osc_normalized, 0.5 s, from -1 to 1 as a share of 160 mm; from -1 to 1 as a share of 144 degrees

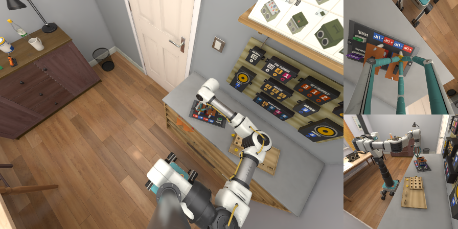R 544 153 104, 0 0 -100, -18 98 0, 8, tips 0 -11 199, 9 5 199, -8 6 199. Base. Camera 48 34 1045, 31 26 -92, 63 -77 0

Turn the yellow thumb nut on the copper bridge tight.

[-0.001, 0.003, 0.000, 0.001, 0.000, -0.438, 0.90, 0.000, 0.000, 0.000, 0.000, 0.007, 0.000, -0.006, -0.002, 0.001, 0.000, 0.000, 0.000]
